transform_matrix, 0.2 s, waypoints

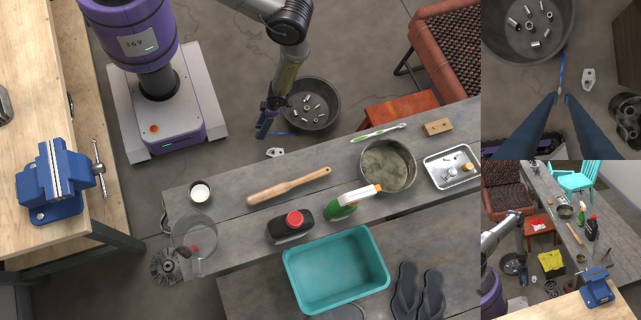R 313 412 72, -7 -12 -99, 95 -31 -3, 26. Camera 1000 100 1793, -31 9 -95, 30 95 -1
matrix: 0.303 0.950 -0.073 0.313 0.944 -0.310 -0.117 0.412 -0.133 -0.034 -0.991 0.072; gripper: 0.026

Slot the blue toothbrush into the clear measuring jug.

matrix: 0.311 0.950 -0.008 0.314 0.950 -0.312 -0.013 0.420 -0.014 -0.004 -1.000 0.067
